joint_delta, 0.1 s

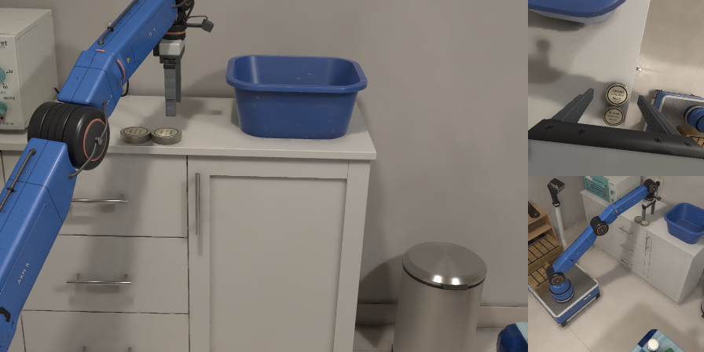R joints -70 47 23 0 110 70, 575 769 93, 0 0 -100, 0 -100 0, 104. Camera 774 -945 640, 2 92 -39, 100 0 3

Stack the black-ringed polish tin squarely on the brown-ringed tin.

R499487532500481501500
